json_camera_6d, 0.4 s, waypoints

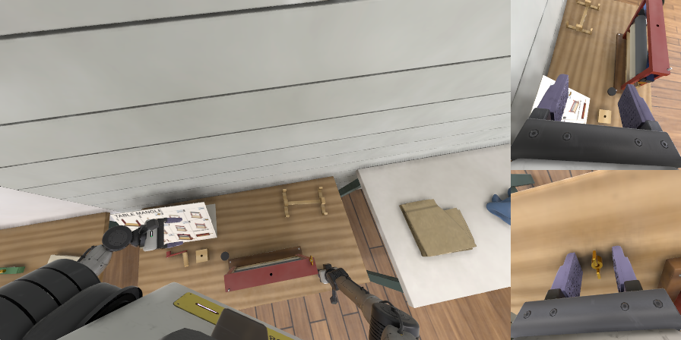R 361 539 958, 0 36 93, -99 14 -6, 44. L -279 222 657, 81 7 59, 17 92 -35, 70. Base. Camera 1102, 0 -36 -93
{"right": {"position": [0.361, 0.539, 0.958], "rotation": [0.155, 0.921, -0.356, -0.988, 0.144, -0.057], "gripper": 0.044}, "left": {"position": [-0.279, 0.222, 0.657], "rotation": [0.565, -0.388, -0.729, 0.173, 0.919, -0.355], "gripper": 0.070}, "base": [0.000, 0.000, 0.000]}

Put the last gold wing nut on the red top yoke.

{"right": {"position": [0.362, 0.539, 0.958], "rotation": [0.155, 0.921, -0.357, -0.988, 0.144, -0.057], "gripper": 0.000}, "left": {"position": [-0.279, 0.222, 0.657], "rotation": [0.565, -0.388, -0.729, 0.173, 0.919, -0.355], "gripper": 0.070}, "base": [0.000, 0.000, 0.000]}
